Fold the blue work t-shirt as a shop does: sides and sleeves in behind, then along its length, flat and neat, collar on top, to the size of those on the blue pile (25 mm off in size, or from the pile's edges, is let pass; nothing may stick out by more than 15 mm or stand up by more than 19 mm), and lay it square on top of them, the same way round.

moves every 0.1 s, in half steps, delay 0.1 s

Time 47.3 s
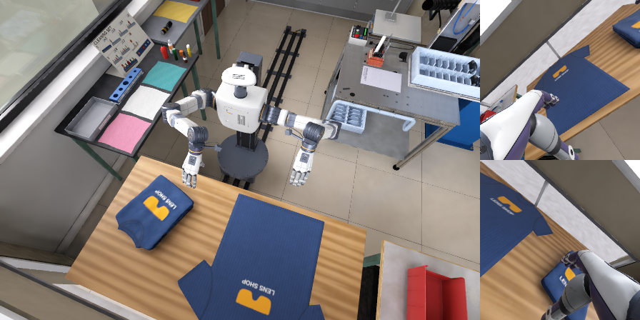C562 R449762373500600500466500406096t515488623i521606624m504606625r487607622l472604602e410748456 L565757375500600500534500594096t515512623i521394624m504394625r487393622l472396602e620763439

hold
B505500500
B517500500
B533500500
B546500500
B554500499
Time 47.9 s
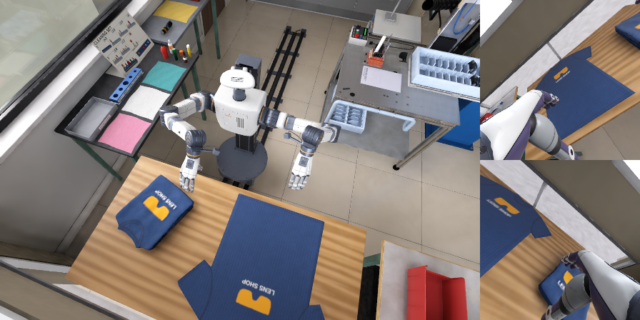C562 R445762362500600500466500406096t515488623i521606624m504606625r487607622l472604602e406748445 L561757364500600500534500594096t515512623i521394624m504394625r487393622l472396602e616763428

B555501499
B549501500
B538500500
B523500500
hold
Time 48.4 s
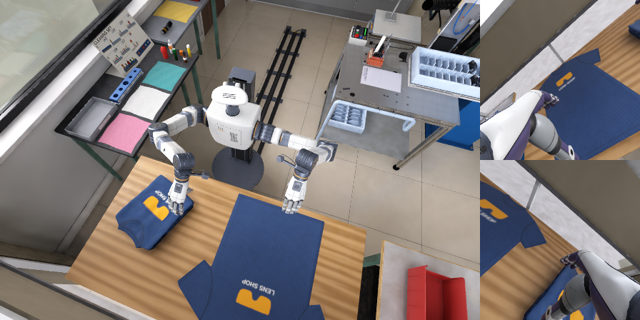C562 R437763339500600500466501406096t515488623i521606624m504606625r487607622l472604602e398748423 L553758340500600501534499594096t515512623i521394624m504394625r487393622l472396602e608763406

hold
hold
hold
hold
hold
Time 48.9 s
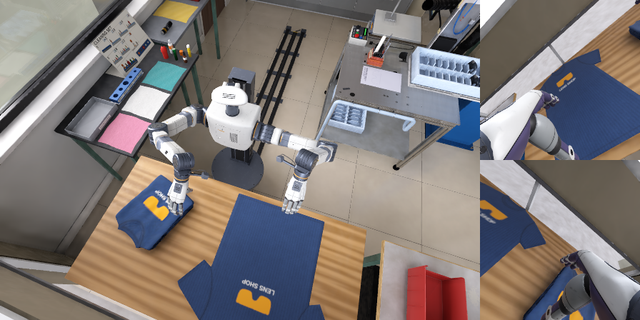C562 R437762340500600500466500406096t515488623i521606624m504606625r487607622l472604602e398748423 L553757341500600500534500594096t515512623i521394624m504394625r487393622l472396602e608763406

hold
hold
R498500500 L498500498
R496502501 L495500497 B500500501
R494500501500502500500 L493500497500502500500 B500500503
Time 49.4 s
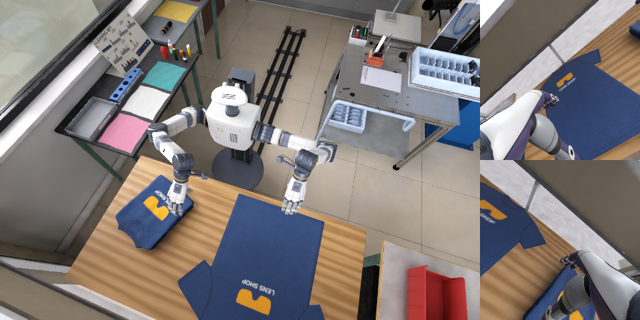C562 R437762340500600500466500406096t515488623i521606624m504606625r487607622l472604602e398748423 L553757341500600500534500594096t515512623i521394624m504394625r487393622l472396602e608763406

R490500504 L491500497 B500500505
R488500504500502500500 L489500496500502500500 B500500506
R485500506500502500500 L487500494500502500500 B500500506
R483500507500504500500 L483500493500504500500 B500500507
R481500507500504500500 L480500491500504500500 B500500509
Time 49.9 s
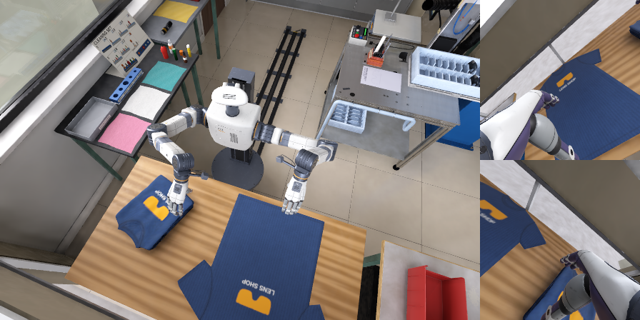C562 R437762340500600500466500406096t515488623i521606624m504606625r487607622l472604602e398748422 L553757341500600500534500594096t515512623i521394624m504394625r487393622l472396602e608762407

R479500507500504500500 L478500491500504500500 B500500511
R475500510500504500500 L476500490500504500500 B500500512
R471500511500506500500 L472500490500506500500 B500500513
R470500513500506500500 L470500489500506500500 B500500513
R468500513500506500500 L470500487500506500500 B500500515
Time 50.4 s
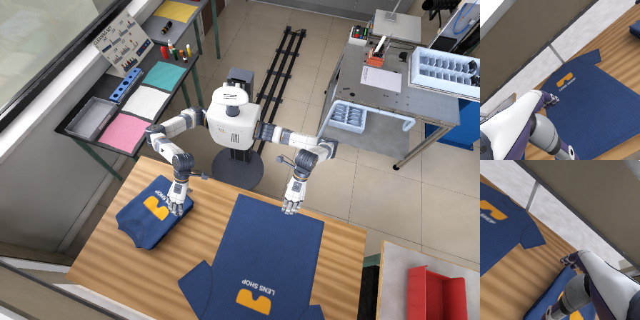C562 R437762340500600500466500406096t515488623i521606624m504606625r487607622l472604602e396748421 L553757341500600500534500594096t515512623i521394624m504394625r487393622l472396602e609759409

R468500513500506500500 L467500485500506500500 B500500516
R464500514500508500500 L465500485500508500500 B500500517
R462500514500508500500 L461500486500508500500 B500500517
R460500514500508500500 L459500484498508500500 B500500518
R458500517500508500500 L457500485498508500500e482482487 B500500520
